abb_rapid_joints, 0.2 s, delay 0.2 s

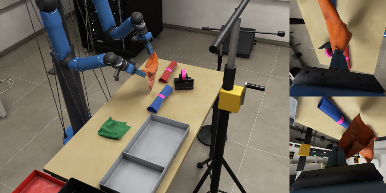R joints -3 0 111 32 -68 -55, 559 -82 222, 60 52 -61, -76 61 -23, 5. L joints -18 12 119 -7 -111 86, 517 102 266, 36 0 -93, -89 32 -34, 2. Torso joints 840. Base. Camera 1289 -1346 1165, -40 69 -60, 89 46 -6
T_ROB_R: MoveAbsJ [-3.0,-0.3,110.8,31.5,-68.0,-54.9], vmax, fine, tool0;
T_ROB_R: g_MoveTo 5.4;
T_ROB_L: MoveAbsJ [-17.7,11.8,118.8,-6.8,-110.6,85.8], vmax, fine, tool0;
T_ROB_L: g_MoveTo 2.5;
Set_torso [840.1];
Set_base [0.0,0.0,0.0];

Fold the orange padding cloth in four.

T_ROB_R: MoveAbsJ [-3.1,-0.4,110.8,31.4,-67.8,-54.9], vmax, fine, tool0;
T_ROB_R: g_MoveTo 0.1;
T_ROB_L: g_MoveTo 0.0;
Set_base [0.0,-0.1,0.0];
